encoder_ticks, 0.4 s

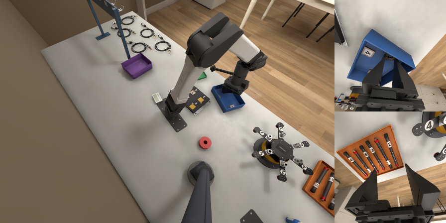R joints 0 22 78 77 89 2, 398 -294 120, 4 2 -100, 4 100 2, 75. L joints 11 16 109 51 81 -70, 385 253 17, 3 -17 -98, 99 16 0, 24. Camera -125 53 625, 25 38 -89, 84 -55 0
2048,2300,2935,2928,3058,2076,75,2168,2230,3290,2631,2966,1253,24

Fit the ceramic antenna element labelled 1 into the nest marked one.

2048,2300,2935,2928,3058,2076,75,2173,2212,3270,2678,2966,1258,21
